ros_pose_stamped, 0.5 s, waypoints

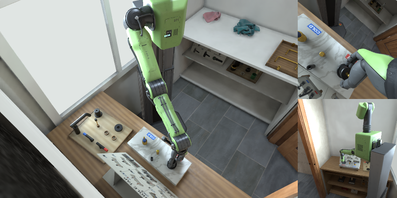R 585 -162 119, 31 -46 -83, -46 69 -56, 52, tips 15 13 125, 24 81 126, 7 80 125, -10 40 65. Camera 915 -378 1160, -59 18 -79, 33 94 -3
pose: {position: {x: 0.5848, y: -0.1623, z: 0.1188}, orientation: {x: -0.279, y: 0.915, z: -0.279, w: 0.084}}
gripper: {position: 0.0524}
thumb: {thumb_x: 0.0153, thumb_y: 0.0134, thumb_z: 0.1245}
index: {index_x: 0.0237, index_y: 0.0813, index_z: 0.1256}
middle: {middle_x: 0.0065, middle_y: 0.0802, middle_z: 0.1252}
ring: {ring_x: -0.0098, ring_y: 0.0401, ring_z: 0.0655}

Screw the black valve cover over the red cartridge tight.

pose: {position: {x: 0.5846, y: -0.1637, z: 0.1180}, orientation: {x: -0.280, y: 0.915, z: -0.280, w: 0.085}}
gripper: {position: 0.0446}
thumb: {thumb_x: 0.0154, thumb_y: 0.0131, thumb_z: 0.1244}
index: {index_x: 0.0239, index_y: 0.0726, index_z: 0.1258}
middle: {middle_x: 0.0055, middle_y: 0.0737, middle_z: 0.1253}
ring: {ring_x: -0.0098, ring_y: 0.0401, ring_z: 0.0666}
